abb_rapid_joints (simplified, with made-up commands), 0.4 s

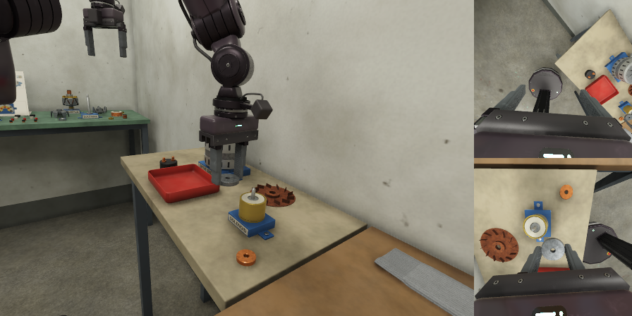R joints 17 139 -72 118 -31 23 37, 168 -578 107, 0 0 -100, -82 57 0, 47. L joints 158 -10 -133 87 -27 69 -158, 436 -79 352, 0 0 -100, 0 -100 0, 110. Torso joints 754. Base. Camera -276 -701 291, 93 22 -30, 25 -97 6
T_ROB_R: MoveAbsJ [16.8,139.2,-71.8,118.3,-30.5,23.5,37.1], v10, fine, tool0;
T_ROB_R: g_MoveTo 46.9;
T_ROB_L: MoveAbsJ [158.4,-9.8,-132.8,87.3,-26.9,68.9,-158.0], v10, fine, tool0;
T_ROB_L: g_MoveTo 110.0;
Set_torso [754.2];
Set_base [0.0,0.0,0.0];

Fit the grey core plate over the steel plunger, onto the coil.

T_ROB_R: MoveAbsJ [14.0,134.8,-70.8,107.0,-31.2,29.1,33.6], v150, fine, tool0;
T_ROB_R: g_MoveTo 37.0;
T_ROB_L: MoveAbsJ [158.5,-9.6,-132.8,87.5,-26.9,68.8,-158.0], v10, fine, tool0;
Set_base [0.1,0.0,0.0];
